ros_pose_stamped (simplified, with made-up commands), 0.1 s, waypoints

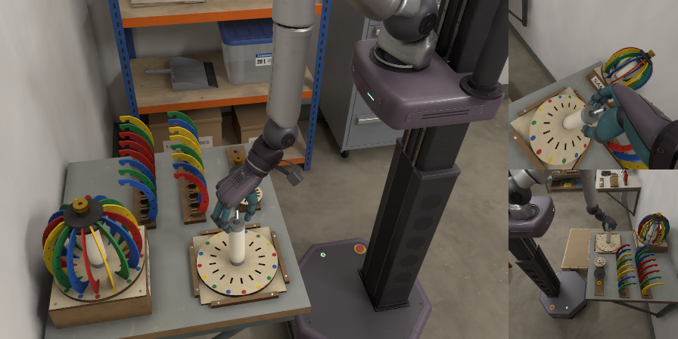R 480 194 159, 2 -1 -100, 94 35 1, 40, tips 15 19 124, 24 74 125, 6 74 125, -10 43 56, -22 41 51. Base. Camera 593 923 991, -15 -72 -67, -98 19 1
pose: {position: {x: 0.4805, y: 0.1936, z: 0.1585}, orientation: {x: 0.572, y: 0.820, z: 0.002, w: 0.009}}
gripper: {position: 0.0401}
thumb: {thumb_x: 0.0149, thumb_y: 0.0188, thumb_z: 0.1245}
index: {index_x: 0.0240, index_y: 0.0741, index_z: 0.1255}
middle: {middle_x: 0.0055, middle_y: 0.0737, middle_z: 0.1254}
ring: {ring_x: -0.0097, ring_y: 0.0429, ring_z: 0.0562}
little: {little_x: -0.0219, little_y: 0.0414, little_z: 0.0512}
base: {forward: 0.0000, left: 0.0000, turn_left: 0.000}

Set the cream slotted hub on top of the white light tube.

pose: {position: {x: 0.4550, y: 0.1107, z: 0.1975}, orientation: {x: 0.572, y: 0.820, z: 0.002, w: 0.009}}
gripper: {position: 0.0530}
thumb: {thumb_x: 0.0148, thumb_y: 0.0132, thumb_z: 0.1245}
index: {index_x: 0.0240, index_y: 0.0805, index_z: 0.1255}
middle: {middle_x: 0.0065, middle_y: 0.0807, middle_z: 0.1254}
ring: {ring_x: -0.0096, ring_y: 0.0404, ring_z: 0.0606}
little: {little_x: -0.0217, little_y: 0.0392, little_z: 0.0552}
base: {forward: -0.0003, left: -0.0002, turn_left: 0.000}
